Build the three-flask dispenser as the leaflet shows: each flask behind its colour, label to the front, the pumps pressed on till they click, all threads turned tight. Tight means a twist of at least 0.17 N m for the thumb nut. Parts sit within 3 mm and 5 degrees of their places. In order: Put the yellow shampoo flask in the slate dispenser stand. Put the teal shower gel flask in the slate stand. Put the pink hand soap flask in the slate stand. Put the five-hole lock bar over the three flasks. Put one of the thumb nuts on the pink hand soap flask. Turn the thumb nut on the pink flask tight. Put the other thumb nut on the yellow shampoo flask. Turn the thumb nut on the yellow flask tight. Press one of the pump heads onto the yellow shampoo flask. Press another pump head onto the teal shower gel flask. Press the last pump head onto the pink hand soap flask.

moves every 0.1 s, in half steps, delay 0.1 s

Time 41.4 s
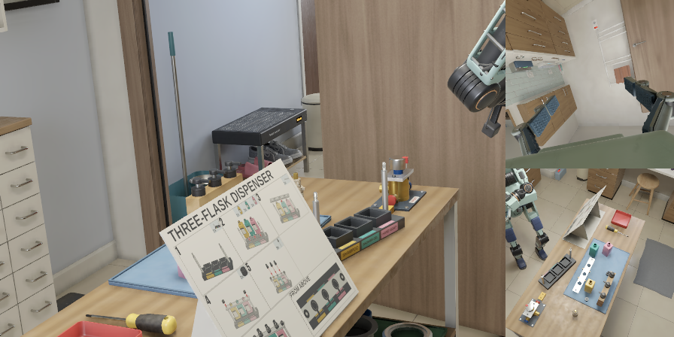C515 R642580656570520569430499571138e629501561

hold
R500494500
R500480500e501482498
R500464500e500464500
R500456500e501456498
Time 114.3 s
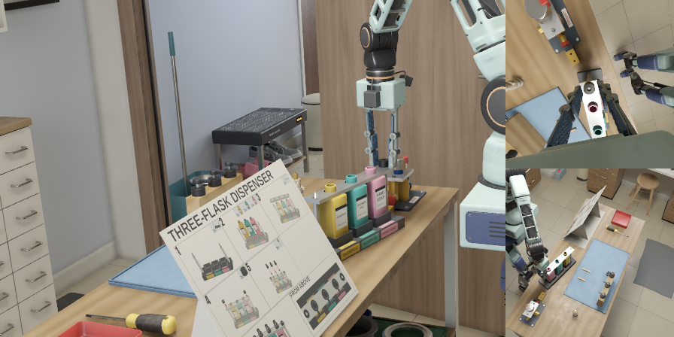C515 R570626720500600501585500447036e592498658

R500500500500386500500
R500500500500384500500
R500500500499384498500
R503500501499386498500
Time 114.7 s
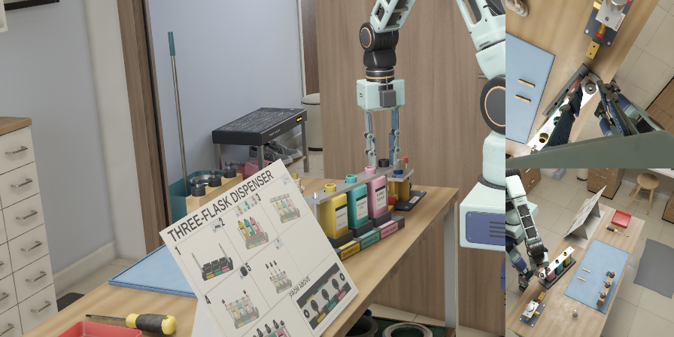C515 R570626720500600501594500533036e597498660

R501500502500386500500
R500500500500384500500
R500500500499384498500
R500500500499384498500
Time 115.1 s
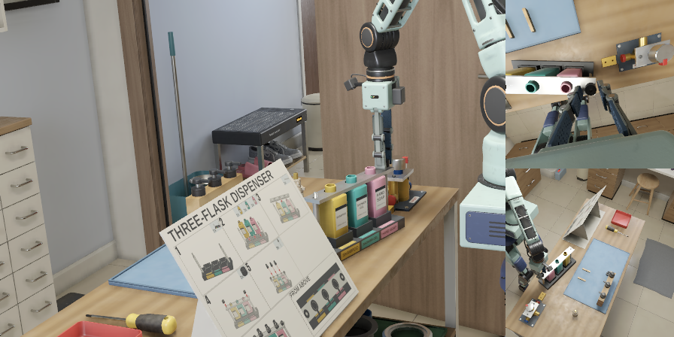C515 R570626720500600501534500594036e601498663

R500500500500384500500
R500500500500384500500
R501500502500394500500
R501500502500434500500
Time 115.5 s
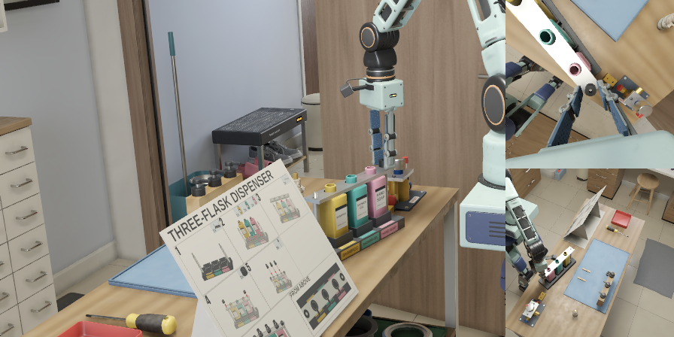C515 R570626720500600500449500586036e606498665

R500500500500476500500
hold
hold
R500500500500502500464
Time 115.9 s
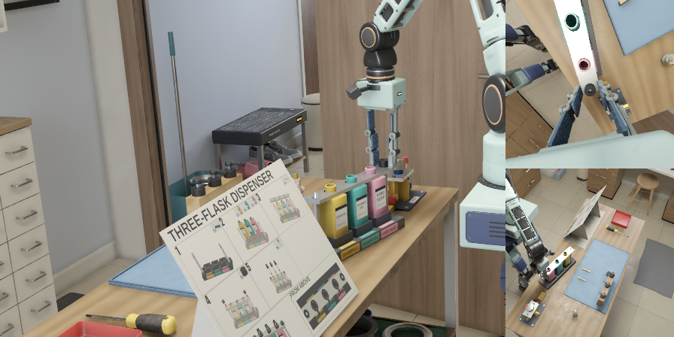C515 R570626721500600500425500566036e608498666

hold
hold
hold
hold
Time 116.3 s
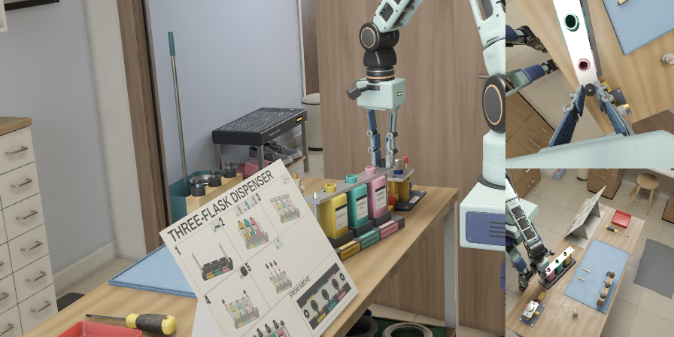C515 R570626721500600500426499567024e608498666

hold
R500500500500508500500
R500500500500546500500
R500500500500586500500
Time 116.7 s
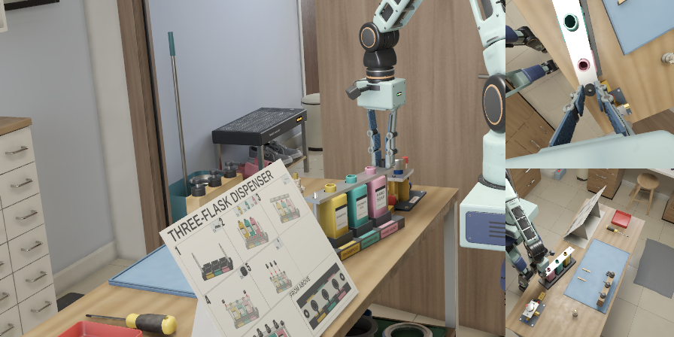C515 R570626721500600500427500569024e608498666

R502500499500606500500
R502500499500608500500
R502500496500610500500
R502500496501608502500
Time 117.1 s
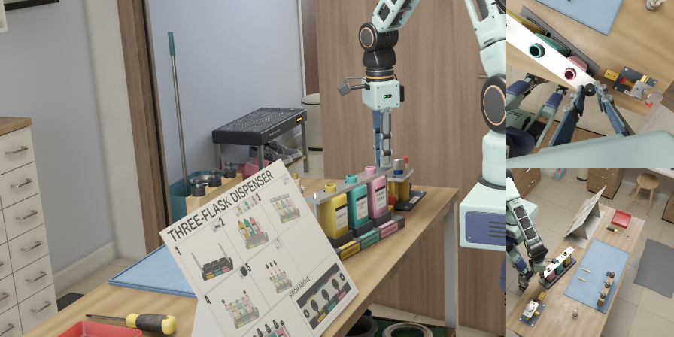C515 R570626721500600500493500600024e603498664

R501500495501608502500
R501500495500608500500
R501500495500610500500
R500500493498608501500
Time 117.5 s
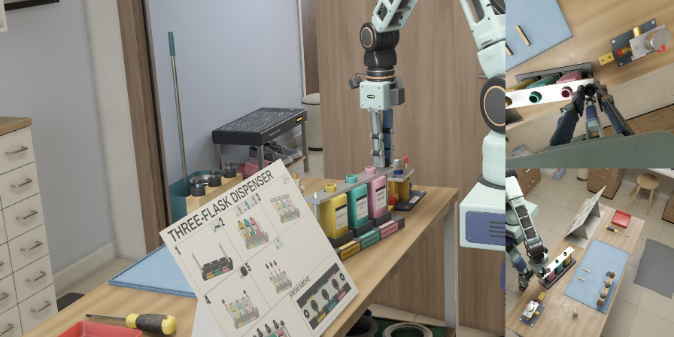C515 R570626721499600501568500573024e599498661

R499500491498608501500e485500495
R499500491498608501500e484500493
R498500492498610501500e480502491
R497500490498608501500
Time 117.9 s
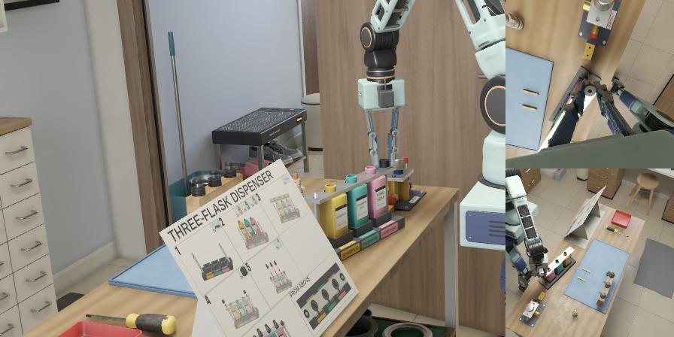C515 R570626721500600501600500498024e595498660

R497500490499606503500
R495500491499608503500
R495500491499610503500
R493500492499606503500
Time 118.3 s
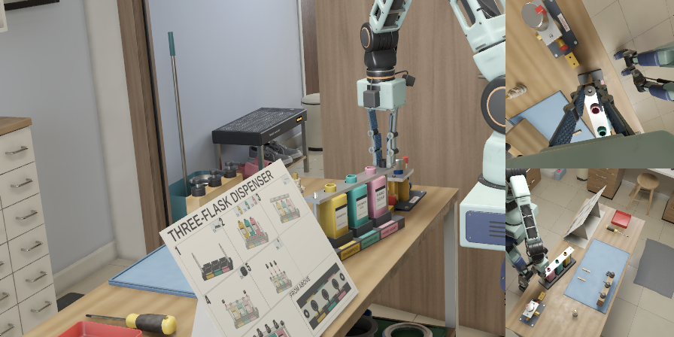C515 R571626721500600501566500425024e590498657

R493500492499606503500
R493500492499608503500
R492500495501610502500
R492500495501608502500
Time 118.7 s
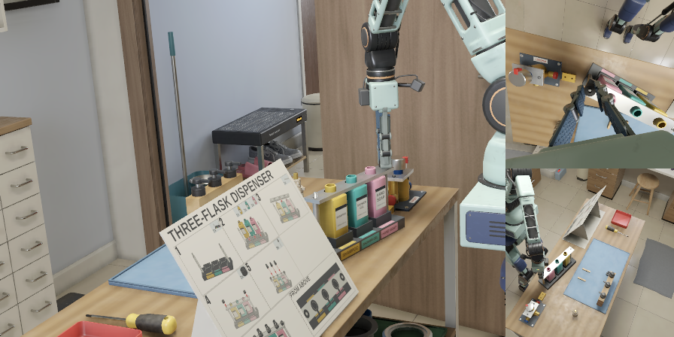C515 R571626721500600500489500401024e584500655

R492500495501608502500
R494500497501608502500
R494502497501608502500
R494502497500600500500e458518483
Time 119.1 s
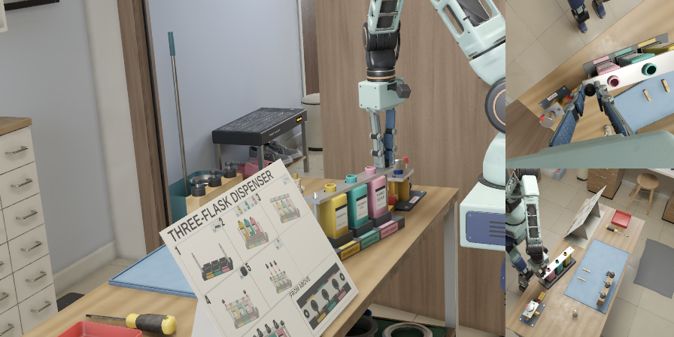C515 R570626721500600500419500441024e578502653

R495500499500562500500
hold
R496500498500502500500
hold
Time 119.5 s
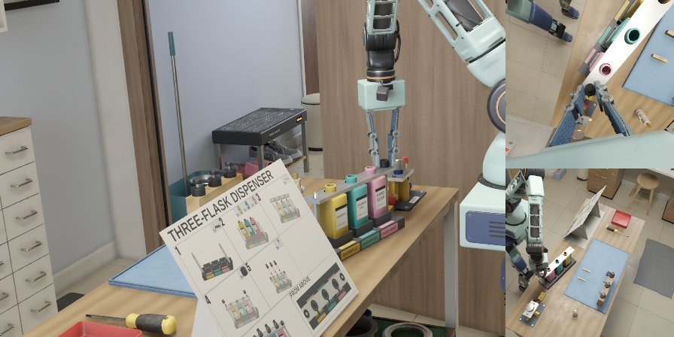C515 R570626721500600500401500486023e572504650

R496500498500500500512
hold
hold
hold
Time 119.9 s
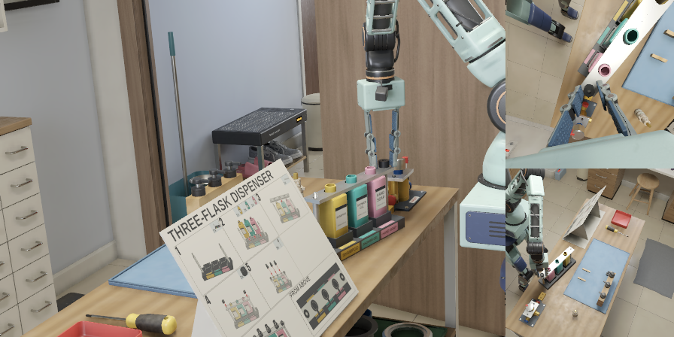C515 R570626720500600500401500487036e572504650

R500502500500490500500e492504498
R500500500500450500500e495504499
R500500500500406500500
R501500502500386500500
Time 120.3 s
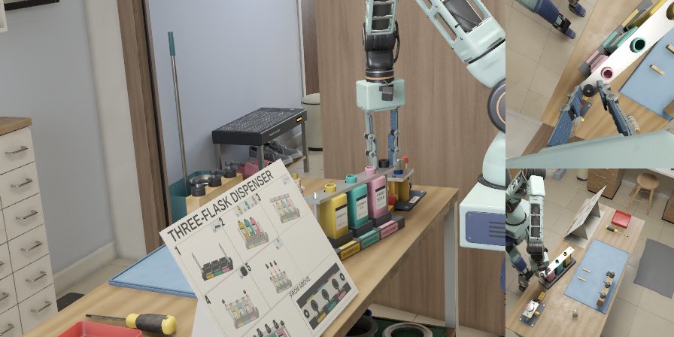C515 R570626720500600500408500461036e571505650

R501500502500386500500
R498500501500384500500e542484517
R499500498500384500500
R500498500500386500500
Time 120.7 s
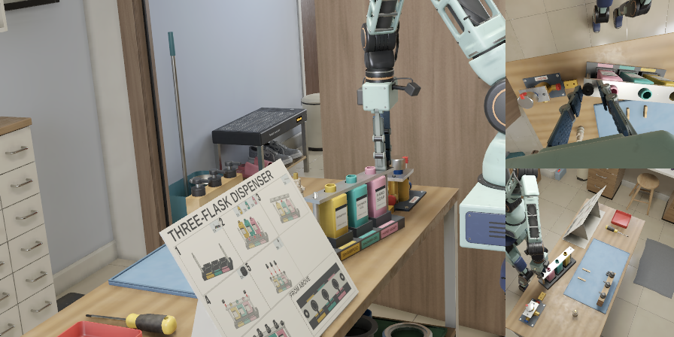C515 R570627721500600500472500404036e579501653

R500500500500384500500
R500500500500384500500
R502500499500382500500
R500498500500384500500
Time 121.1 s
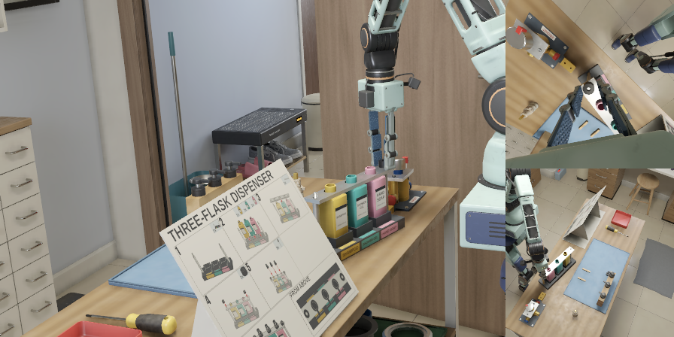C515 R570627720500600500557501418036e586499656

R500500500499386498500
R500500500499384498500
R500500500500384500500
R500500500500384500500
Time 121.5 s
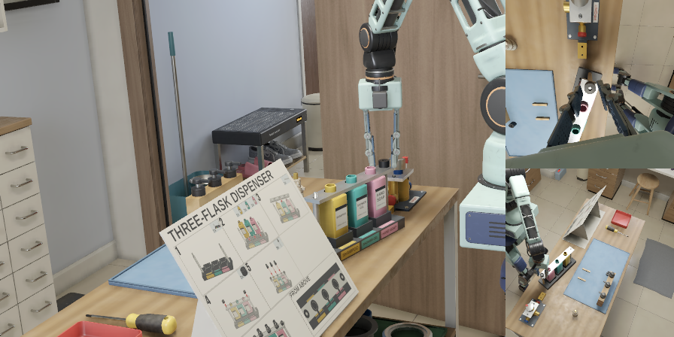C515 R570626720500600500600500492036e592498658

R502500499500384500500
R501500502500384500500
R501500502499384498500
R500500500499384498500
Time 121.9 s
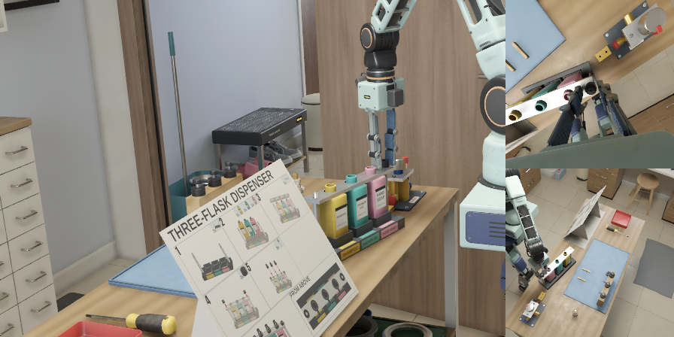C515 R570626720500600501568500573036e597498660

R500500500500386500500
R500500500500384500500
R501500502500384500500
R500500500500384500500
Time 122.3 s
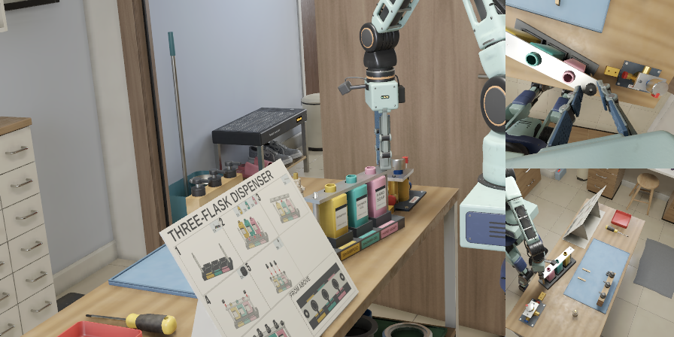C515 R570626720500600500487500599036e601498663

R500500500500392500500
R500500500500432500500
R500500500500478500500
R500500500
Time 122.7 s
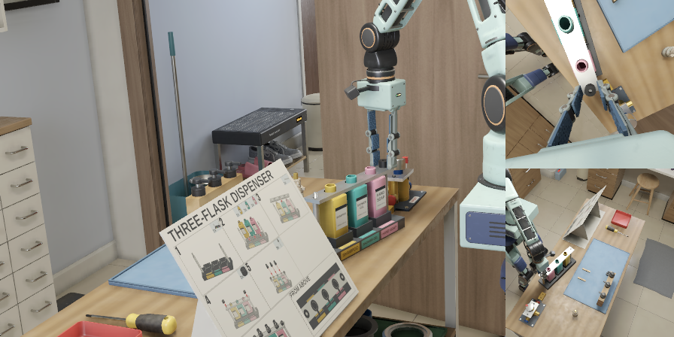C515 R570626720499600500431499572036e605498665

hold
R501500502500500500464
hold
R500500500
hold
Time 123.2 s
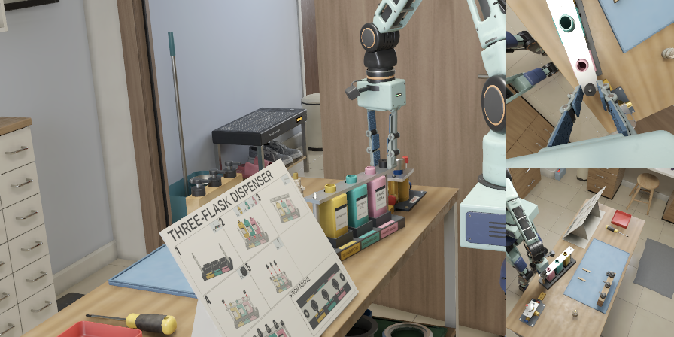C515 R570627721499600500430499572030e606498665

hold
hold
R499500498500508500500
R499500498500548500500
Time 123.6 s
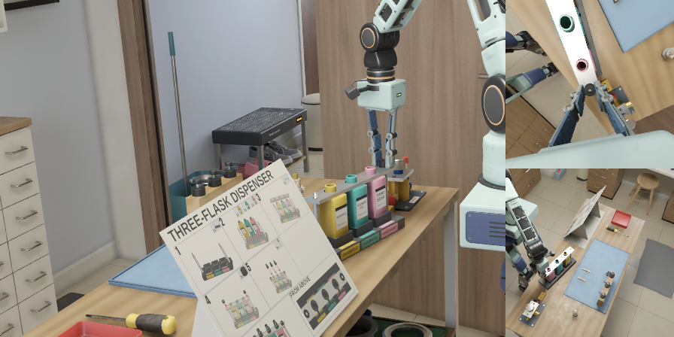C515 R570627721499600500430499572024e606498665

R499500498500588500500
R501500497500604500500
R501500497500608500500
R501500497500608500500
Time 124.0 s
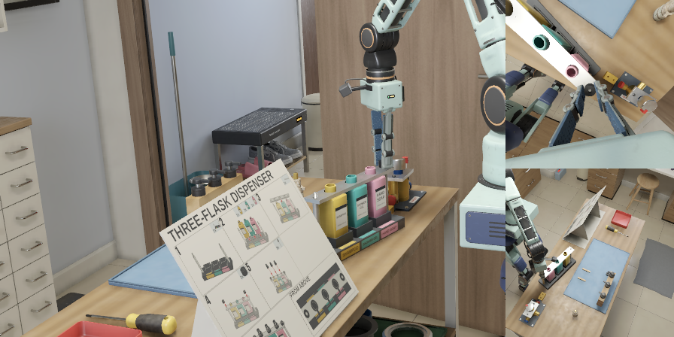C515 R570627721500600500469499595024e602498663

R500500496500608500500
R501500495500610500500
R500500493501610502500
R500500493501608502500
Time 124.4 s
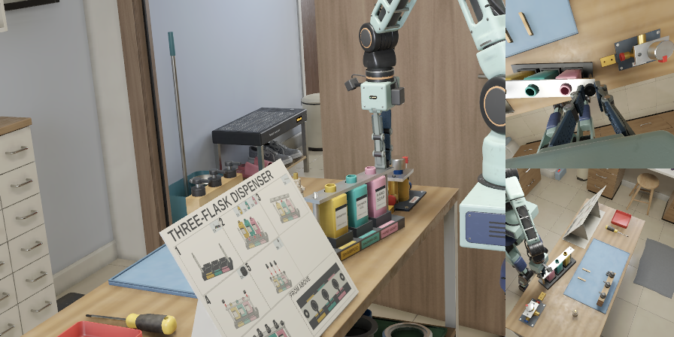C515 R570627721500600500549500587024e598498661

R500500493498608501500
R498500492498610501500
R498500492498610501500
R498500492497610502500
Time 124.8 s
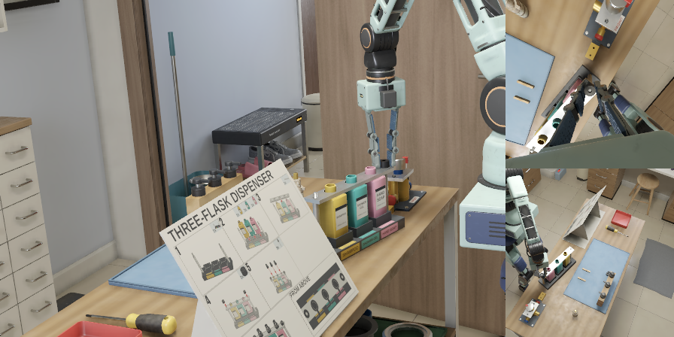C515 R570627721500600501599500513024e593498659

R498500492498610504500
R495500491499610503500
R495500491499608503500
R495500491499610503500
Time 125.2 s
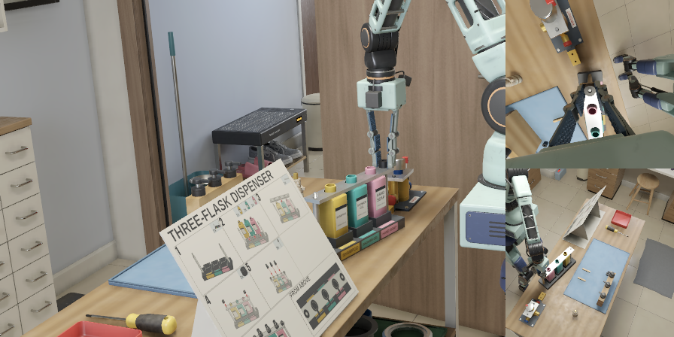C515 R570627721500600501576500435024e588499657

R493500492499608503500
R493500492501608502500
R494500494501608502500
R494500494501608502500e478506490
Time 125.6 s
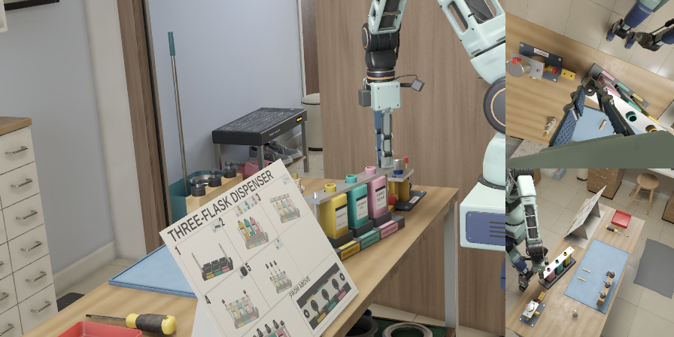C515 R571627721500600500503500400024e582501654

R492500495501608502500
R492500495501610502500
R494500497500610500500
R495502496500608500500
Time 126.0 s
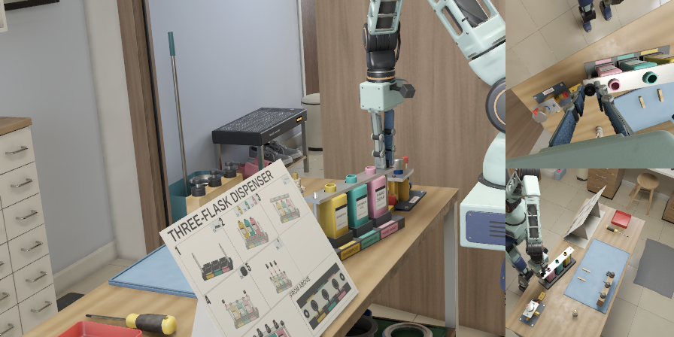C515 R570627721500600500428500430024e576502652

R495502496500600500500e451526480
R495500496500564500500
hold
hold
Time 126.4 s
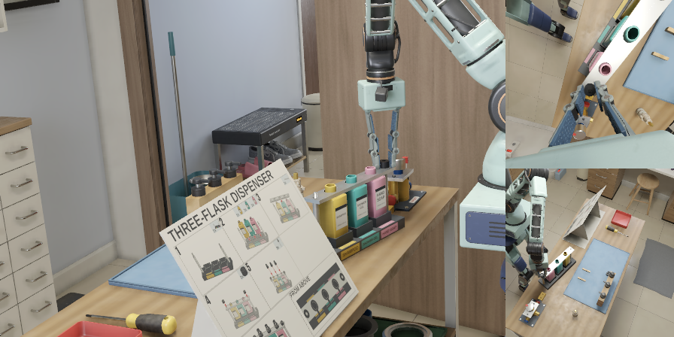C515 R570627721500600500400500491024e568507649

Re492504498
hold
hold
R496500498500500500512
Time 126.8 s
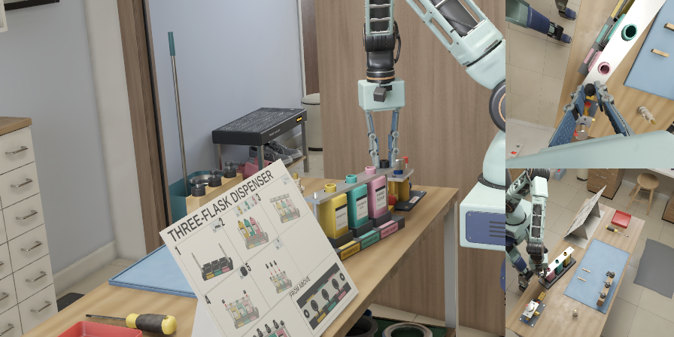C515 R570627721500600501400500493024e567507648

hold
hold
hold
R500502500500492500500
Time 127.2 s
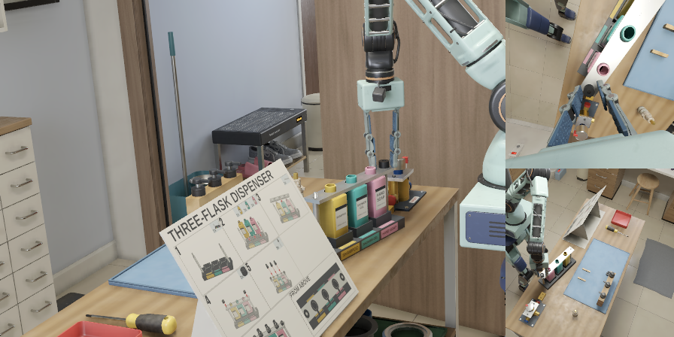C515 R570627720500600501400500493036e566507648

R500502500500450500500e501500502
R500502500500408500500
R502502499499388498500
R502502499499386498500
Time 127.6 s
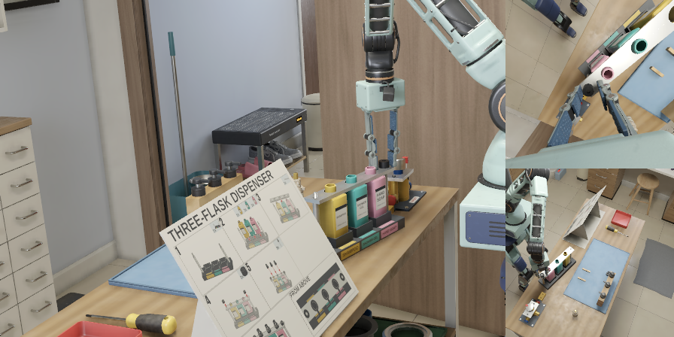C515 R569627721499600501409500457036e568506649

R500502500500384500500
R500502500500386500500
R502500499500384500500
R502500499500386500500
